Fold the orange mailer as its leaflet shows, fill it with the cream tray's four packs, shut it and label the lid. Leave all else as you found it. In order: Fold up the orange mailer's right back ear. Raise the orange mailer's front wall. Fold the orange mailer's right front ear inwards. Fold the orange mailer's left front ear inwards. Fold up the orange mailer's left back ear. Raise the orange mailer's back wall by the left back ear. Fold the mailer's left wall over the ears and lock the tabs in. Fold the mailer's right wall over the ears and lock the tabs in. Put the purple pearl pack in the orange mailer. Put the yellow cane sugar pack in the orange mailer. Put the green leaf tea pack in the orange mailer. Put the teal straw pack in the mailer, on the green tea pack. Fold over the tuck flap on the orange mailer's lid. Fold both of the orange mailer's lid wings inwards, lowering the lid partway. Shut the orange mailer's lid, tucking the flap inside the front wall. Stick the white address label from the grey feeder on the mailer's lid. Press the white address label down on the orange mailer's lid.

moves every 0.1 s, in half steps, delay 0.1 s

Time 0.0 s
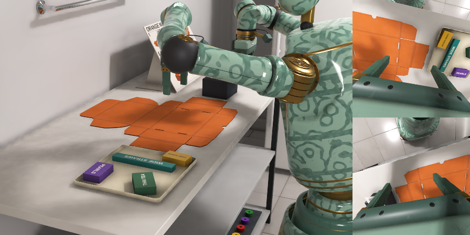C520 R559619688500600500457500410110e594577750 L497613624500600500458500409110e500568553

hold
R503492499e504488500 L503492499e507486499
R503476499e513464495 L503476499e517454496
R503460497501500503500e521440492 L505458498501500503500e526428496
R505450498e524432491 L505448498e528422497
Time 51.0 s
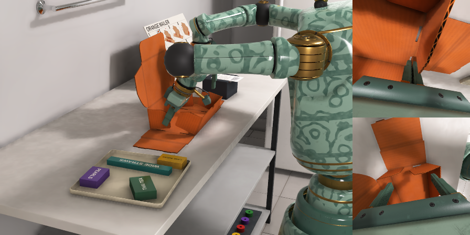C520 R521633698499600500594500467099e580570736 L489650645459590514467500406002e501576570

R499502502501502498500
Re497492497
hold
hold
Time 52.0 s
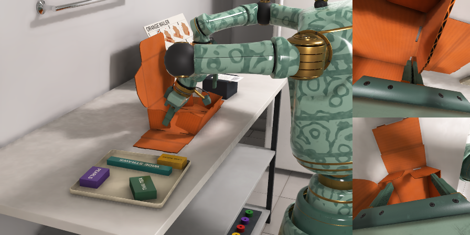C520 R522633698500600500594500466099e582569737 L489650645459590514467500406002e502576570

hold
R497518501500510500504
R495534502500518500500
R493532501500512500500
R495522502500504500494 L501508498499500497511
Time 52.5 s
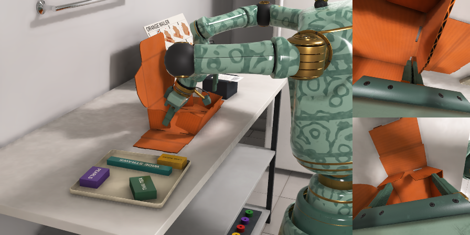C520 R521637699500600500592500460103e581571737 L489650645459590514467500406002e502576570

R495518502
R495520502500500500483 L499502502501500498500
R497524503
R497524503500500500492
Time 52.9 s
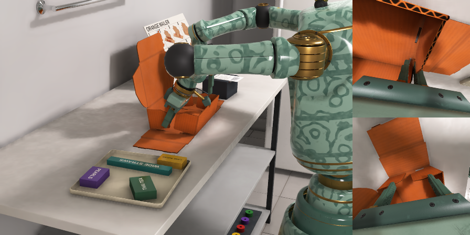C520 R520639699500600500591500458082e581573736 L489651645460590514467500406013e502577570

R499530502 L500502500
R499530502499500497496
hold
hold
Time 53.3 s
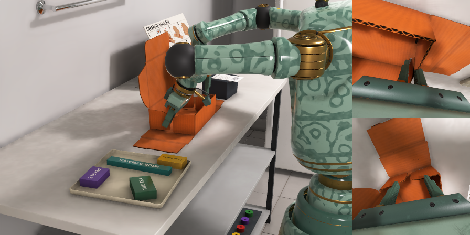C520 R519640699499600500591501458065e581574736 L489650644460591514467500406013e502577570

R502528501
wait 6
L495498502
L497490503
L510460498
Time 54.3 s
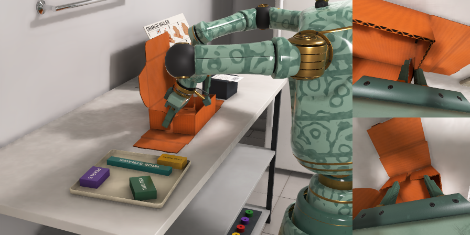C520 R519640699498600501591502458065e580574736 L489650644460590514467500406013e502577570

L527430492
L536416487
L528424480497500497496
L495464446489500480500
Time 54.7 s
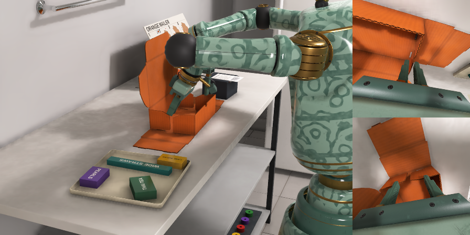C520 R519640699499600501591502458065e580574736 L494637643460590515467500406013e502568567

L460508411481500463500
L441530394478502456497
L443536395480502456491
L452546405484502467500
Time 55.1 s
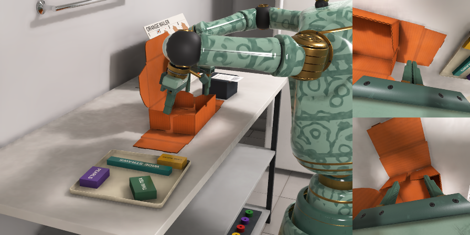C520 R519640699499600501591502457065e580574736 L489635626481598504466497406002e503566554

L460560417489500480500
L467570429493500491500
L474574443
L485564465
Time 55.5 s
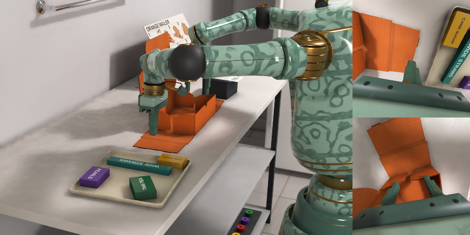C520 R519640699499600501591502457065e580574736 L480647607498600496465495407000e505573545

L491548485
L494526498
hold
hold
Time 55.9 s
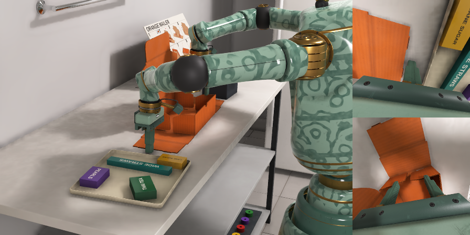C520 R519640699499600500591502458065e580574736 L478656602498600495464495407000e506578543

R499530502 L500506509
R499532502 L504502515
L506502522
L503502519
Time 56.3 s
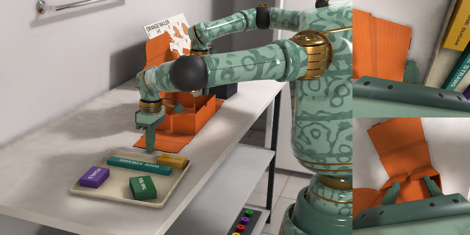C520 R519640699499600501590502457064e580574736 L479656604498600495464495407000e506578544

L500506511
L500508509
L500510509
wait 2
L499506508
L499504508
L499500508
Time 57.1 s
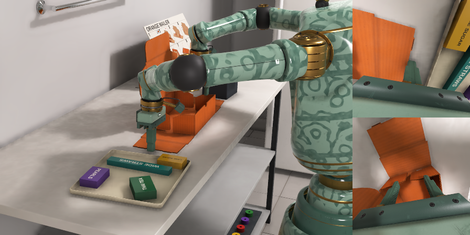C520 R519640699498600501591502458064e580574736 L479656604498600494464494407000e505578545

L499496508
L499490508
L500484509
L500480511
L501478513
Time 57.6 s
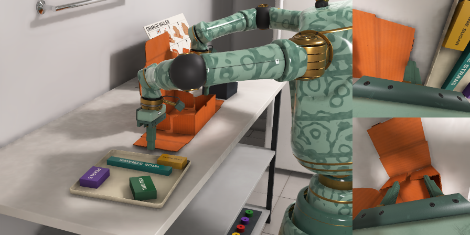C520 R519640699498600501591502458064e580574736 L479654605498600494465494407000e505577545

L502474516503500497500
L503470519506500496500
L505468524511500496500
L507470529515502496500
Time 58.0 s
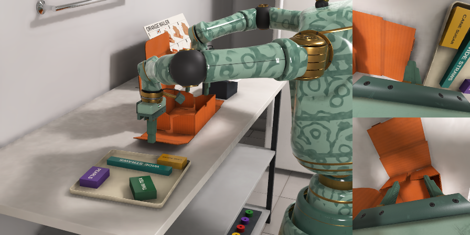C520 R519640699498600501590502457064e580574736 L480649606499600496465496406000e505574544

L508476536518502493500
L509484539521500492500
L510500537525500491500
L509514530528500490500
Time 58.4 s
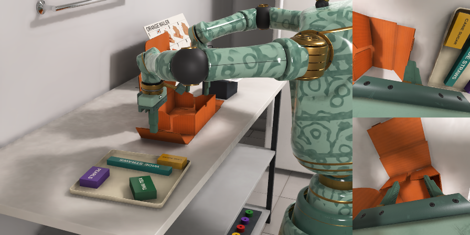C520 R519640699498600501591502458064e580574736 L482642611503600507465508407000e506573542

L504500521537500490500e516516463
L502482520543502492500
L502470525535502500500
L503466529523500508500
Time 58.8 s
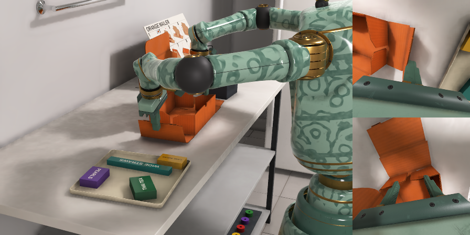C520 R519640699498600501591502457064e580574736 L483642616509594533465534412000e509577535

L503462538512500518500
L504462545501498529500
L508462556488496538500
L512466564479492543500
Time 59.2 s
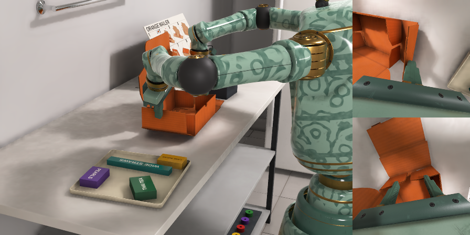C520 R519640699499600501591502458065e580574736 L485634623497591542461537416000e510575533

L518472573478488541500
L521484577479486534520
L523502573481486529500
R501530503499498497508 L521518563484488528540
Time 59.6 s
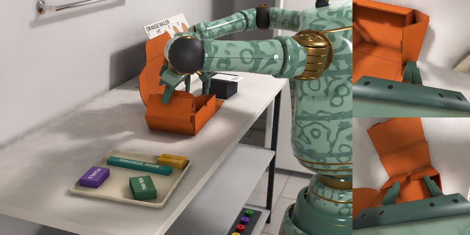C520 R519640699498600501591502457064e580574736 L489627638466590527460512409014e503567553

R501528503 L513528540492492523540
R502526501 L504534517501498518527
L497540501505500513500
L495546496503500508484
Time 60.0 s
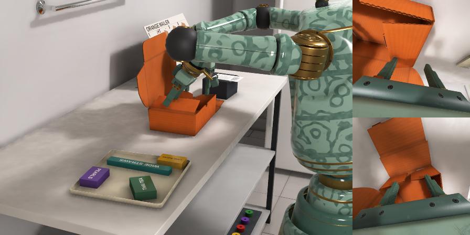C520 R519640699498600501591502458069e581574736 L492631647449584519465500406076e502567569

L497546501500500504500
L500544509499502502473
L502544512498502499500
L501546507499500497463
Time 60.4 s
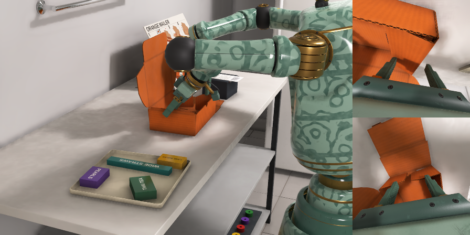C520 R519640699498600501591502458070e581574736 L493640647445580521464500407075e502573571

L498542499
L498534495501500498490
L496526494499500497487e500508496
L492514492498502499465e500500491
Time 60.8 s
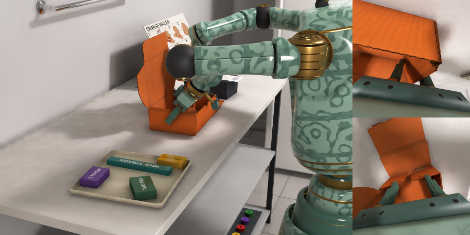C520 R519640699498600501591502458070e581574736 L493648647445581521465500406035e502579571

L493508491e499500487
L493506491501502498500e499500482
L494504493
R501526503 L496500498
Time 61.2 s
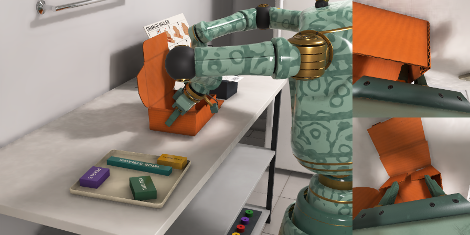C520 R519640699498600501591502458069e580574736 L492649644444581521465500406012e502578569

R501526503500500496500 L496508500
L496520500501500498497
L496532498
L497540497499502497500
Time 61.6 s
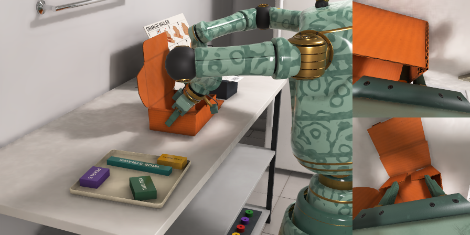C520 R519640699498600501591502458069e580574736 L491649644444580521465500406010e502579569

L497538497499502497506
L494538498
L494534498
hold
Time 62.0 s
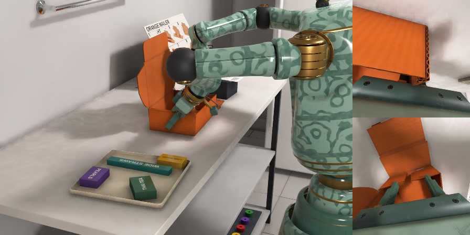C520 R519640699498600500591502458070e580574736 L492652644446582519466500406010e502580569

hold
R504498506
R510470511499500497472 L492526499
R522450520 L494510499
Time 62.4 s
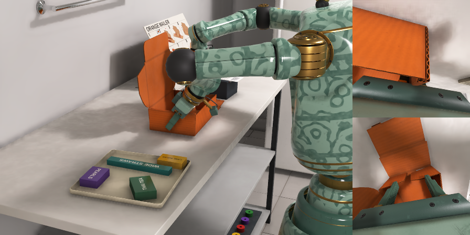C520 R520640700500600500591501458073e580573736 L492652643447582519466500406010e502580569

R531450529500504500470 L493492497
R529470534501522498500 L482488475
R521490533501544498495 L475494446e504490441
R509510524502556501500 L476498431
